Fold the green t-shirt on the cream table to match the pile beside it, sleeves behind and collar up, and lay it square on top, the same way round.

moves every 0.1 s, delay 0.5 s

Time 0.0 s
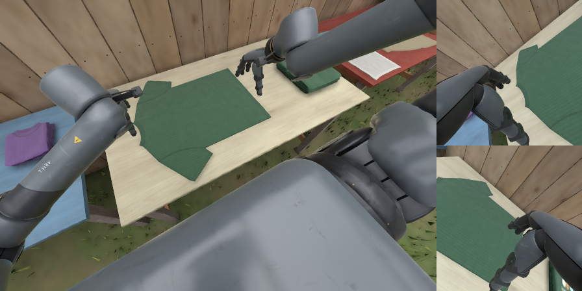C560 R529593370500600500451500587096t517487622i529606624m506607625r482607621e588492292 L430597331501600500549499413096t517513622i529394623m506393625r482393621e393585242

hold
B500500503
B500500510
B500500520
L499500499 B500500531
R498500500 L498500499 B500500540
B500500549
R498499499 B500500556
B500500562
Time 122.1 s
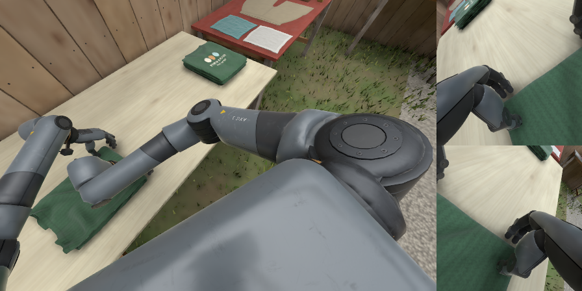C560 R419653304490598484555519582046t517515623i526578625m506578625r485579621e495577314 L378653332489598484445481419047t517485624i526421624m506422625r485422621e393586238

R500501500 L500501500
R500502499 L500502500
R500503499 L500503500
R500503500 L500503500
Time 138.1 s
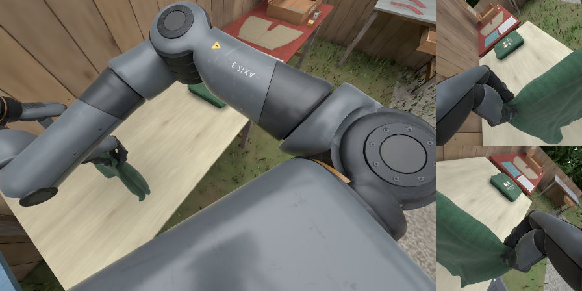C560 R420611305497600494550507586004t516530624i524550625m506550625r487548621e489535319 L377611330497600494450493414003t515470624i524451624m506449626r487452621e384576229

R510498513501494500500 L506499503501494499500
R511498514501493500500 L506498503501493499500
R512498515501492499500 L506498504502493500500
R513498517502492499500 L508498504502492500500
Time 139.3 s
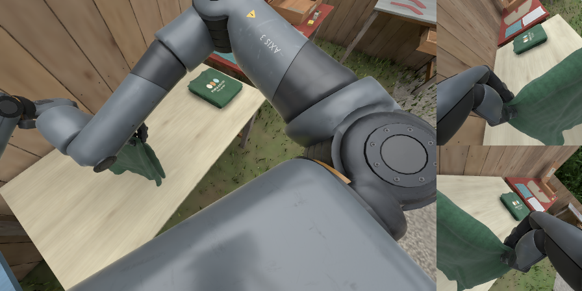C560 R435609325500600500520500598004t516530624i524550625m506550625r487548621e507528333 L385609335500600499480499402003t514470624i524451624m506449626r487452621e385580225

R520498521502489500500 L519498504502490500500
R520498521502490500500 L520498503501490500500
R520498520502490500500e532493505 L521498502501490500500
R519498520502490500500e531493503 L520498502502489500500
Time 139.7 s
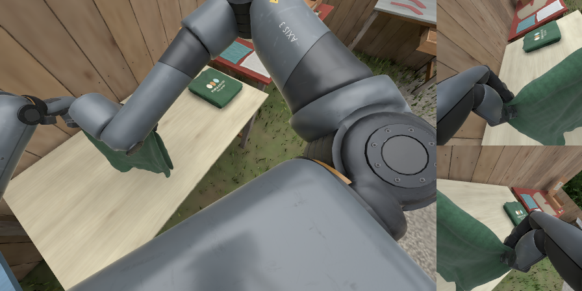C560 R441608333500600502506498600004t516530624i524550625m506550625r487548621e518524337 L391608337500600502493502400003t514470624i524451624m506449627r487452621e387583225

R519498519502490500500e531495502 L520498501502490500500
R518498517502490500500e531497501 L521498500502490500500
R517499516501490501500e529498499 L521499500502490501500
R516499516501490501500 L520499500501491501500
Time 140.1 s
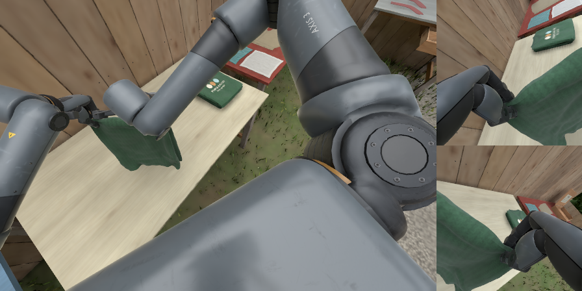C560 R451608344499600505488495599004t517530624i524550625m506550625r487548621e532522340 L401608338500600504511504401003t514470624i524451624m506449627r487452621e389586226

R515498515502491501500 L519499500501491500500
R514499513502492500500 L519499499501491500500
R513500511501492500500 L518499498501492501500
R513500510501492501500 L517499498502493501500
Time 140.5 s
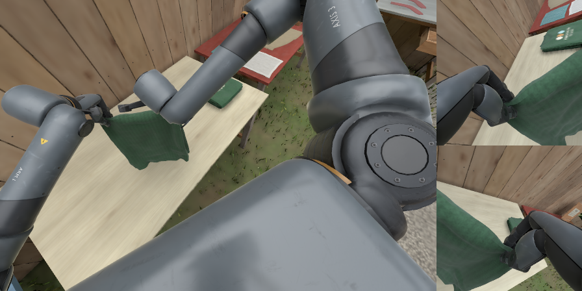C560 R458607352498600507473493596004t517530624i524550625m506550625r487548621e545520341 L410607339498600507526508404003t514470624i524451624m506449627r487452621e392590229

R512499510501493501500 L516500498501493501500
R510498509501494501500 L516499498501493501500
R510499508501494501500 L515499498501494500500
R509500506501494501500 L513500498501495500500
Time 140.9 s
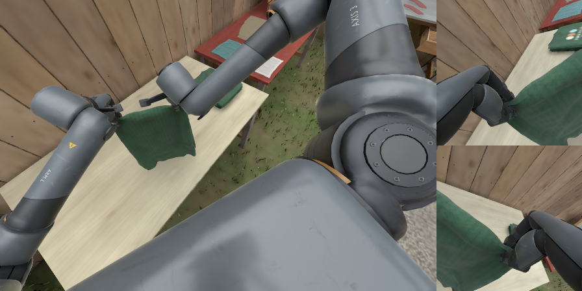C560 R463607357497600509462491592003t517530624i524550625m506550625r487548621e556521339 L417607338497600509537509408003t513470624i524451624m506449627r487451621e396593233

R507500505501495500500 L512499498501495500500
R506499504501496500500 L510499498500496501500
R506499504501496501500e509498496 L509500498500496501500
R506499504500496501500 L508500498501497500500
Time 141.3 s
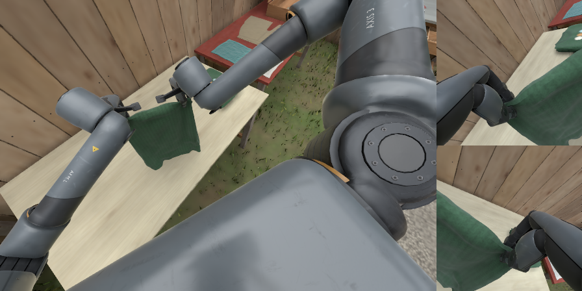C560 R468606361495599510453489588003t517530624i524550625m506550625r487548621e565521337 L424606338495599510547511412003t513470624i524451624m506449627r487451621e400596236

R505499504500497500500 L508500498501497500500
R504500503500497500500 L507499499500497500500
R504500502 L506499499500498500500
R504500502501498501500 L505500499500498500500
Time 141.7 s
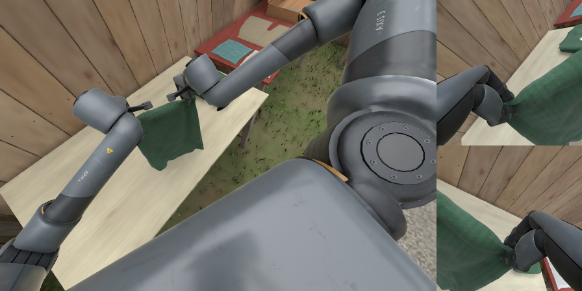C560 R471607364493599511447487584003t517530624i524550625m506550625r487548621e570522336 L428606337493599511552513416003t513470624i524451624m506449627r487451621e402597239

R503499502501498501500 L505500499500498500500
hold
hold
hold
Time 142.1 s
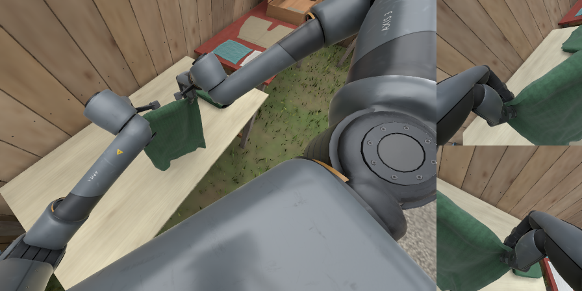C560 R473607365492599511444487582003t517530624i524550625m506550625r487548621e572522335 L432607336493599511556513418003t513470624i524451624m506449627r487451621e404598240

hold
hold
hold
L500499499
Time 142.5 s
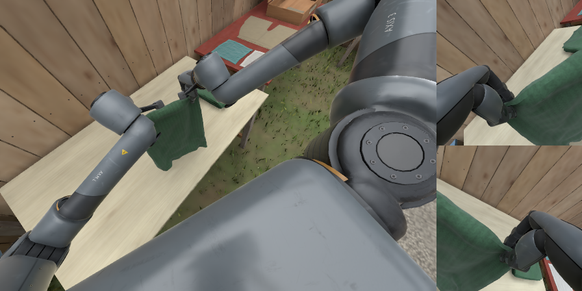C560 R474607366492599511443486581003t517530624i524550625m506550625r487548621e574522334 L433607336493599511557513419003t513470624i524451624m506449627r487451621e405599241

hold
hold
hold
hold
hold
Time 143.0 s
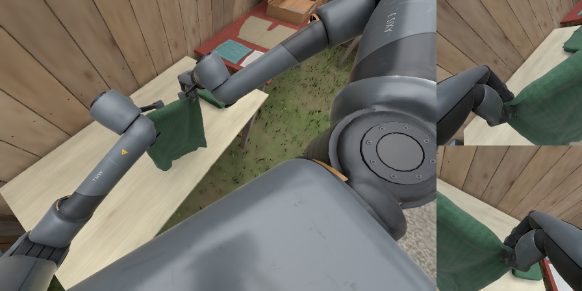C560 R474607366492599511443486581003t517530624i524550625m506550625r487548621e574522334 L433606336493599511557513419003t513470624i524451624m506449627r487451621e405599241

hold
B500500499
B500500495
B501500487
B502500477
R502500500 B503500468
L502500501 B503500461
R502500501 B504500454
B505500448
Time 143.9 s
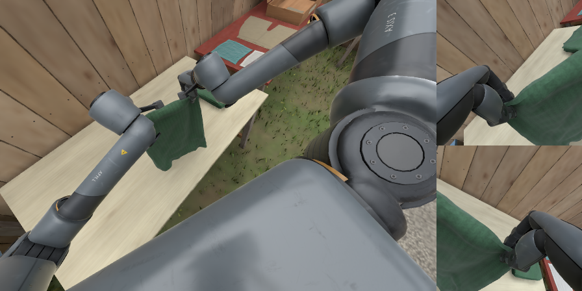C560 R474607366492599511443486581003t517530624i524550625m506550625r487548621e575522334 L433606336493599511557513419003t513470624i524451624m506449627r487451621e405599242

R501499500 L501499500 B505500441
B505500436
B506500430
R502500500 B507500426
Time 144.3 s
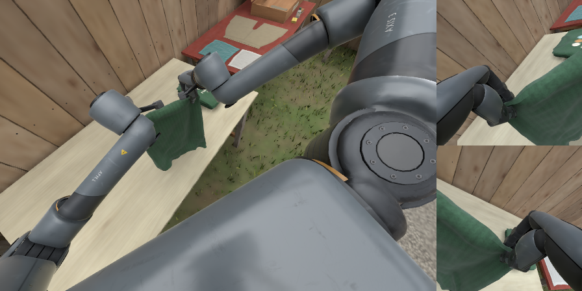C560 R474607366492599511443486581003t517530624i524550625m506550625r487548621e576522333 L433607336493599511557513419003t513470624i524451624m506449627r487451621e406599243

B507500422
B507499420
B507499418
B507499418
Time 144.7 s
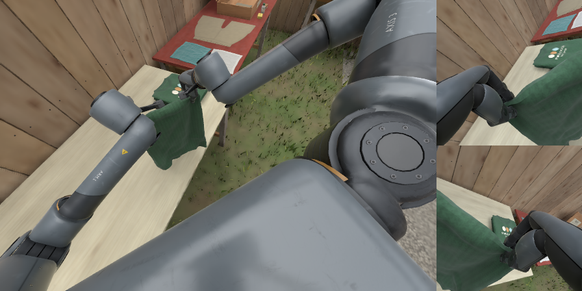C560 R474607366492599511443486581003t517530624i524550625m506550625r487548621e574522334 L433606337493599511557513419003t514470624i524451624m506449627r487451621e406599241

L501499499 B507499419
B507499420
B507499422
B506499425
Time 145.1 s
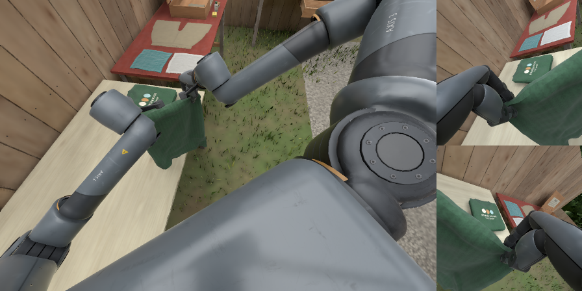C560 R474607366492599511443486581003t516530624i524550625m506550625r487548621e578522332 L433607336493599511557513419003t514470624i524451624m506449627r487451621e406599245

R500499499 B506499430
B506499435
B505500440
L499500499 B504500446
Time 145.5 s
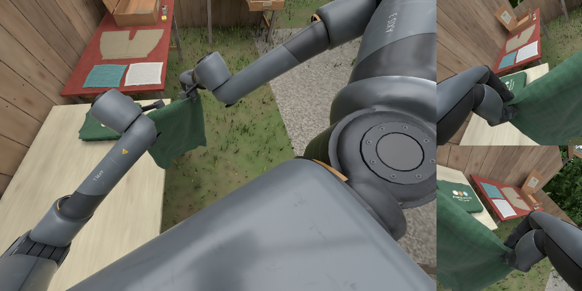C560 R474607366492599511443486581003t516530623i524550625m506550626r487548621e577522332 L433606337493599511557513419003t514469624i524451624m506449627r487451621e406599245

B504500453
R499499499 B504500461
B503500469
L498500499 B502500477
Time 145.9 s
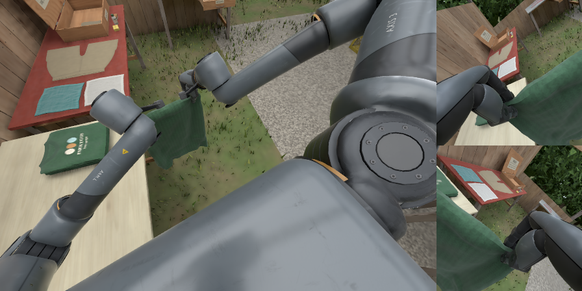C560 R474607366491599511443486581003t515530623i524550625m506550626r487548621e576522332 L433606337493599511557513419003t514469624i524451624m506449627r487451621e406599244

R499500499 L498499498 B501500485
R498500498 B501500493
L499499498 B503500498
L499500499 B507500500
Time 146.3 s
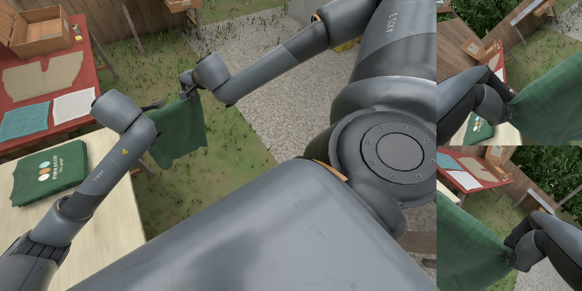C560 R474607366491599511443486581003t515530623i524550625m506550626r487549621e574522334 L433607337492599511557513419003t515469624i524451624m506449627r487451621e405599241

R500500501 B514500501
L499501502500500500500 B521500501
B527500501
B532500501
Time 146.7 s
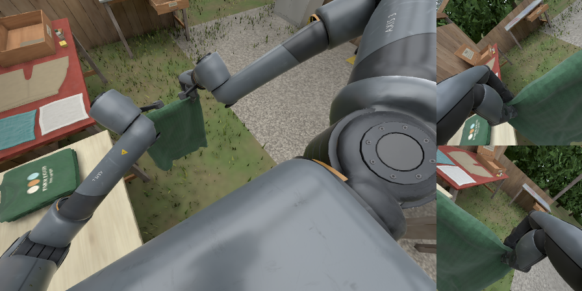C560 R474607366491599511443486581003t515530623i524550625m506550626r487549621e573522334 L432606336492599511557513419003t515469624i524451624m506449627r487451621e405599241

B538500500
B544500500
B548500500
B552500500
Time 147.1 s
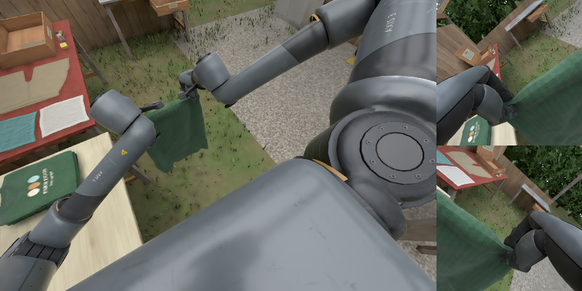C560 R474606366491599511443486581003t515530623i524550625m506550626r487549621e573522336 L432606336492599511557514419003t515469624i524451624m506449627r487451621e404599243

B556500500
B559500500
B562500500
B564500500
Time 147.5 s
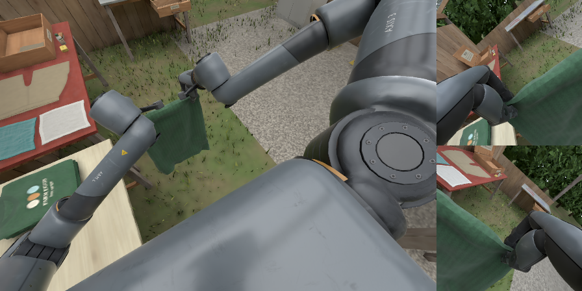C560 R474606366491599511443486581003t515530623i524550625m506550626r487549621e574522335 L432606336492599511557514419003t515469624i524451624m506449627r487451621e405599242

B566500500
B566500499
B567500499
B566500499
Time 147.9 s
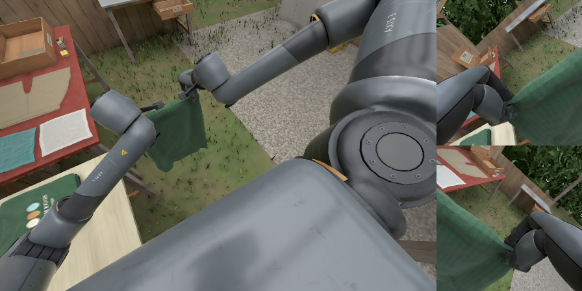C560 R474607366492599511443486581003t515530623i524550625m506550626r487549621e572522337 L432606336492599511557513419003t515469624i524451624m506449627r487451621e403599244

B565500500
B564500500
B562500500
R500499499 B558500500
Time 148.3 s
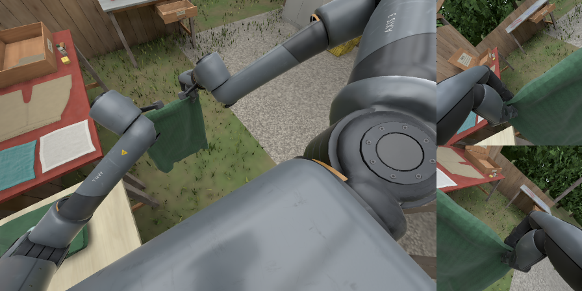C560 R474607366492599511443486581003t515530623i524550625m506550626r487549621e572522337 L433607336492599511557513419003t515469624i524451624m506449627r487451621e403599244

B555500500
B551500500
B547500499
B542500499
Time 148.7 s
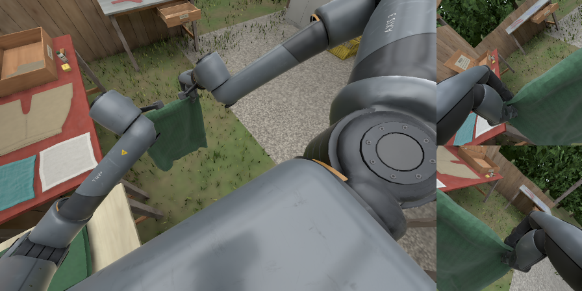C560 R474607366492599511443486581003t515530623i524550625m506550626r487549621e572522337 L433607336492599511557513419003t515469624i524451624m506449627r487451621e404599244

B537500500
B531500500
B525500500
B519500500
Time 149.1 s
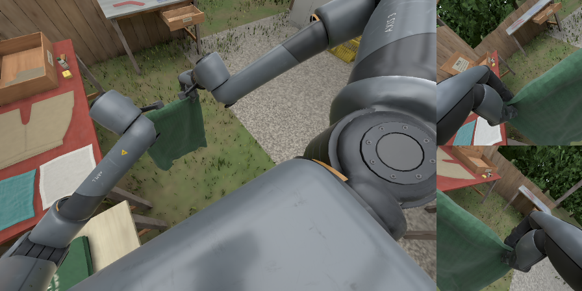C560 R474607365492599511443486581003t515530623i524550625m506550626r487549621e574522333 L433607336493599511557513419003t515469624i524451624m506449627r487451621e405599240

B513500500
hold
B501500502
B501500507
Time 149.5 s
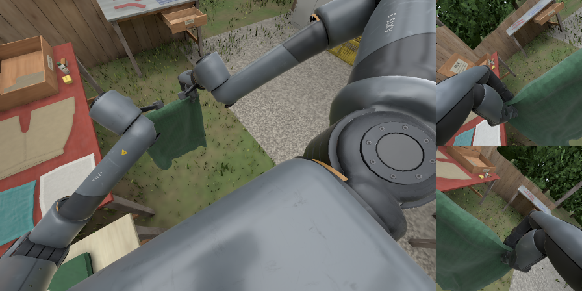C560 R474607365492599511443486581003t515530623i524550625m506550626r487549621e574522334 L433607336493599511557513419003t515469624i524451624m506449627r487451621e405599241

B502500514
B503500523
L497501501500500500500 B504500530
R497501501 B505500537
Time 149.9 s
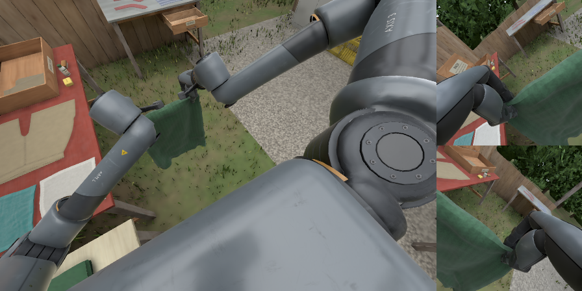C560 R474607365492599511443486581003t515530623i524550625m506550626r487549621e574522333 L433607336493599511557513419003t515469624i524451624m506449627r487451621e406599240

B505500542
B506500548
R500498498 B507500554
R499499499500499500500 B508500559
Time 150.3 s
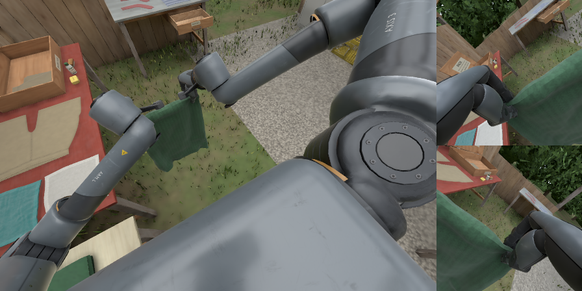C560 R474606366491599511443486581003t515530623i524550625m506550626r487549621e572522335 L432606336492599511557514419003t515469624i524451624m506449627r487451621e404599240

B508500564
L498500500 B509500569
B510501573
B510501577
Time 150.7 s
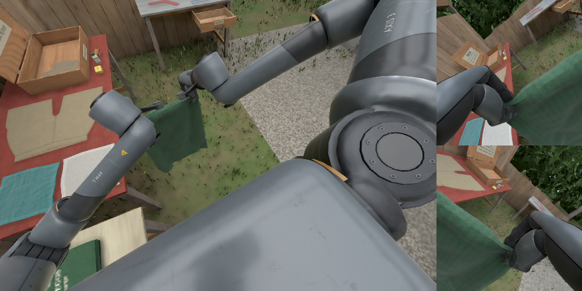C560 R473607366491599511443486581003t515530623i524550625m506550626r487549621e573522334 L432606336492599511557514419003t514469624i524451624m506449627r487451621e405599241

B510501579
B510501581
B511501583
B511501584
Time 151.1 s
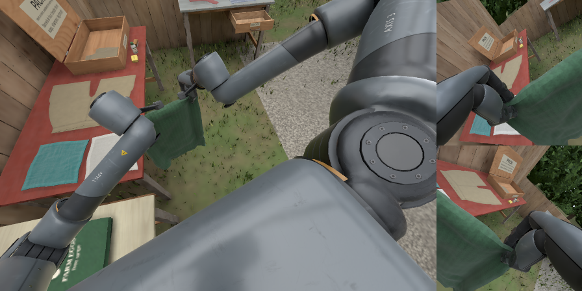C560 R473607365491599511442486580003t516530623i524550625m506550626r487549621e570522336 L432607336492599511557514419003t514469624i524451624m506449627r487451621e404599238

B511501584
L499500499 B511501584
B511501583
B510501581
